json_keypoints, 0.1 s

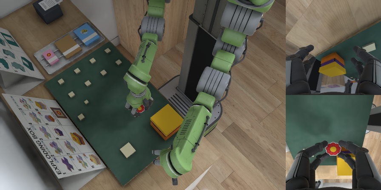R 441 92 995, 0 0 -100, -100 0 0, 27, tips 18 -22 146, 18 21 146, -18 20 146, -18 -21 146. L 475 324 976, -21 -27 -94, 79 -61 0, 102, tips 18 59 147, 18 -59 147, -18 -59 146, -18 59 147. Base. Camera 727 509 2085, -27 -37 -89, -77 64 -3
{"right": {"points": [440.6, 92.5, 1115.4, 464.3, 92.0, 995.5, 417.5, 91.9, 995.3], "thumb": [18.5, -21.7, 146.2], "index": [18.4, 21.2, 146.5], "middle": [-18.4, 20.4, 145.8], "ring": [-18.4, -20.5, 146.1]}, "left": {"points": [499.8, 356.3, 1088.2, 522.9, 286.2, 975.6, 426.3, 361.3, 975.5], "thumb": [18.4, 58.9, 146.7], "index": [18.4, -59.5, 146.8], "middle": [-18.4, -58.8, 146.3], "ring": [-18.4, 59.3, 146.5]}, "base": [0.0, 0.0, 0.000]}

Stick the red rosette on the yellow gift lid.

{"right": {"points": [412.1, 139.0, 1115.7, 427.8, 139.2, 995.6, 396.0, 139.1, 995.7], "thumb": [18.4, -19.9, 146.0], "index": [18.4, 18.9, 146.1], "middle": [-18.4, 18.4, 145.2], "ring": [-18.4, -19.3, 146.0]}, "left": {"points": [499.9, 356.1, 1088.2, 523.0, 286.0, 975.6, 426.5, 361.0, 975.4], "thumb": [18.4, 59.0, 146.7], "index": [18.4, -59.1, 146.8], "middle": [-18.4, -58.9, 146.2], "ring": [-18.4, 58.4, 147.0]}, "base": [0.1, 0.0, 0.000]}
